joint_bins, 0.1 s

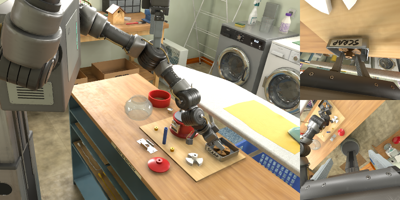R joints 161 9 -124 113 -40 56 -161, 379 -77 579, 0 0 -100, 0 -100 0, 110. L joints 67 4 -113 49 -26 -37 -47, 732 108 53, 70 6 -71, -9 100 0, 36. Torso joints 868. Base. Camera 283 -896 828, 11 87 -49, 99 -7 8

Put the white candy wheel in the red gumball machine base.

128 128 128 128 128 128 128 255 130 133 126 141 128 124 129 83 128 128 128 128
